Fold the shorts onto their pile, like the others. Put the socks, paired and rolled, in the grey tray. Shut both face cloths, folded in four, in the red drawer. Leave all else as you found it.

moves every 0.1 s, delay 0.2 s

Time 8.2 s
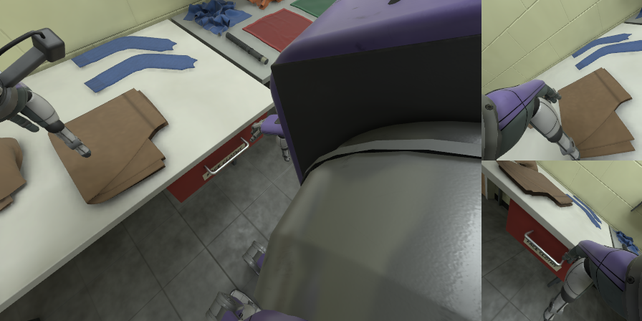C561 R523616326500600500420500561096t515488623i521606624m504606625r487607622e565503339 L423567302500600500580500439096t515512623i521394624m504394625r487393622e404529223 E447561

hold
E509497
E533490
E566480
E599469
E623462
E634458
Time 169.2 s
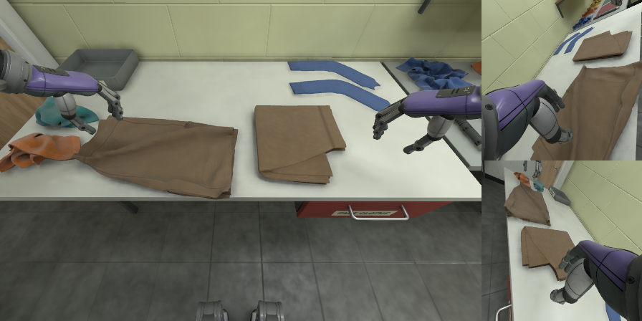C555 R585577319500600500430500571047t515516625i521578626m504578626r487578622e595472259 L423575332500600500435500424047t515484624i521422626m504422625r488422622e377528248 E500555

R511496503504507502500
R515495503505510503500
R518495504506512504500
R520496504506514505500e523512475
R522497504506516507500e526517471
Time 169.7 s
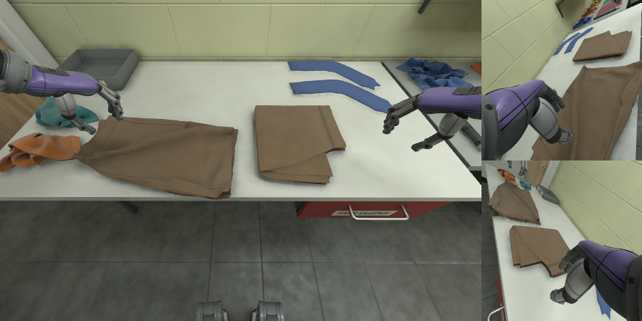C555 R591575320497600507439492579047t515516625i521578626m504578626r487578622e599473254 L423575332500600500435500424047t515484624i521422626m504422625r488422622e377528247 E500555

R521500503507517508500e527522470
R520503503506518510500e528527470
R516507503505517512500
R511511505505518514500
R504516507504517515500
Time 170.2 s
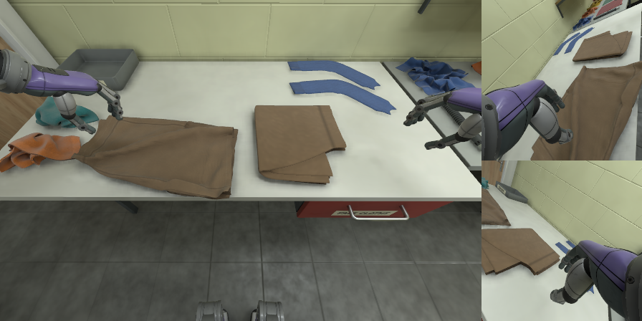C555 R601575323485597521468476592047t515516625i521578626m504578626r487578622e613483239 L423575332500600500435500424047t515484624i521422626m504422625r488422622e377528248 E500555

R495519510502515517500
R485521513501513519500
R473521517500511519500
R459520521498507520500
R446516524497503520500
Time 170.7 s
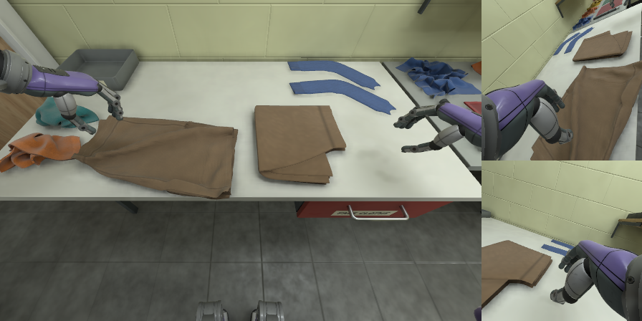C555 R598584328464588532504467594047t515516625i521578626m504578626r487578622e625507229 L423575332500600500435500424047t515484624i521422626m504422625r488422622e377528247 E500555

R436512526496500519500e498558526
R425504527495496517500e491553535
R419498525495492514500e485545543
R421494523495491509500e480536548
R430494524495491501500e475527551
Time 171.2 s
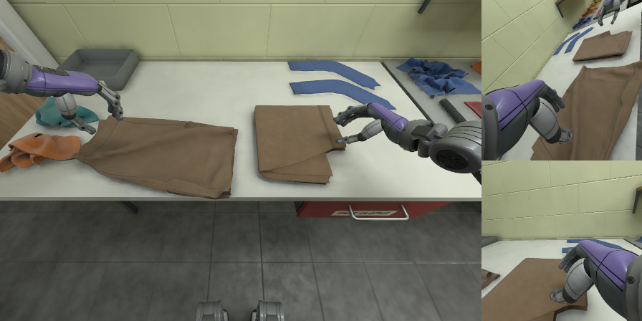C555 R563590341436572525514479597047t515516625i521578626m504578626r487578622e625539239 L423575332500600500435500424047t515484624i521422626m504422625r488422622e377528248 E500555

R439495527495490492500e470520554
R449497528496491486500e467512554
R456495525496492482500e465505551
R460491521497492481500
R462486517498492480500
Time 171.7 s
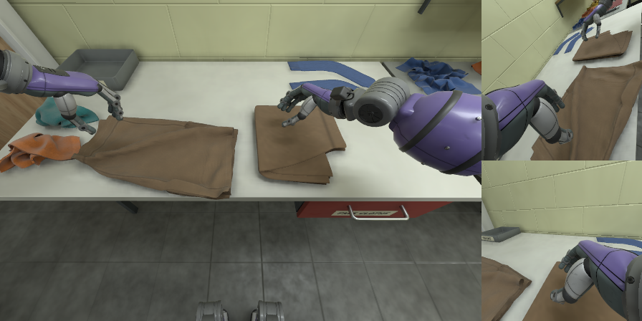C555 R530588354440580507496488599047t515516625i521578626m504578626r487578622e611552267 L423575332500600500435500424047t515484624i521422626m504422625r488422622e377528247 E500555

R466485512498492480500
R468482508499493481500
R471481505499494482500
R477481502500495484500
R480481500500495485500e471485518
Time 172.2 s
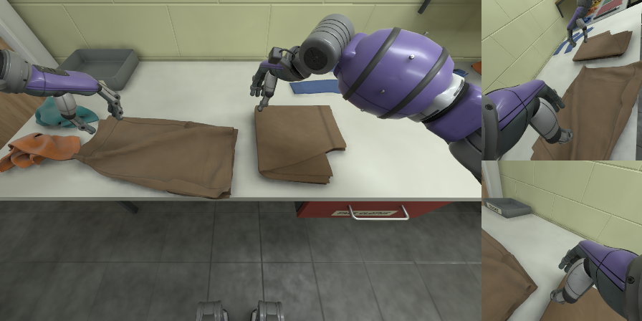C555 R512580361471596496479497598047t515516625i521578626m504578626r487578622e591547290 L423575332500600500435500424047t515484624i521422626m504422625r488422622e377528247 E500555

R483482499500496486500
R486485499500496488500
R491488499500497491500
R493491498500498494500
R496494499
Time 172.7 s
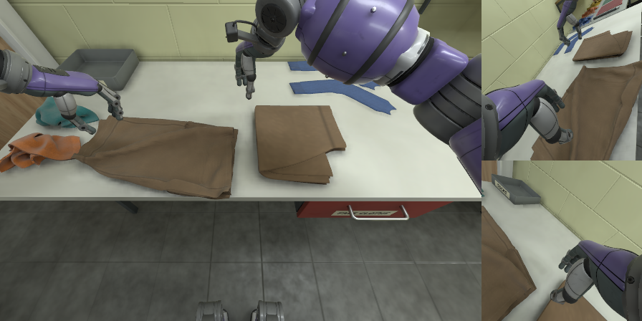C555 R504571361497600495471504596047t515516625i521578626m504578626r487578622e576538300 L423575332500600500435500424047t515484624i521422626m504422625r488422622e377528248 E500555

R498498499500500498500
hold
R500500500
hold
Rt500503500i500498500m500498500r500499500 Lt500499500i500502500m500501500r500502500
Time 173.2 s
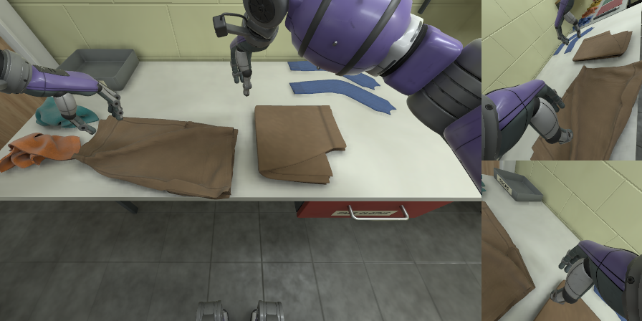C555 R503569360502600495470506595047t515516625i521578626m504578626r487578622e573535301 L423575332500600500435500424047t515484624i521422626m504422625r488422622e377528248 E500555

R498503500t500504499r500497500 L511502496500504500500t500498500r500503500
R495508501t501510498i500494499m500497499 L526506491500509501500t501489499i500507499m500503499
R493512501t500501500i500499500m500499500 L536508489500512501500t500498500i500502500m500503500
R492512501501501501500i500499500m500499500 L538509488499513501500t500493499i500506499
R493512500m500499500 L538509487499514500500t499503500i500499500
R493512500 L538508487499514500500
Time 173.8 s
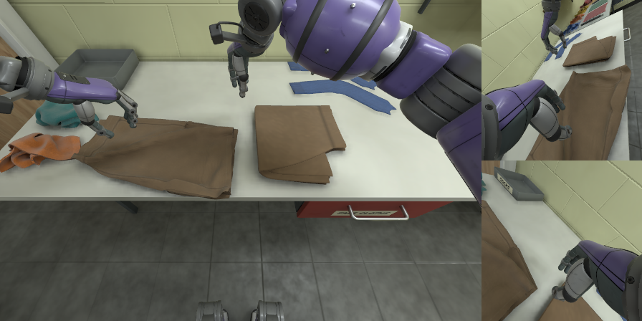C555 R500573361502600495470506595038t515522624i521574625m504576625r487575622e571537302 L434577329499600500426499433037t516478624i521427625m504425625r488425622e377529250 E500555

R493512501 L538508488500513500500t500504501
R492512501 L537509488500513501500
R492512500500501500500 L538509487500513501500e509502521
R493511501 L537508487499513500500
R494511501 L537508488499513500500
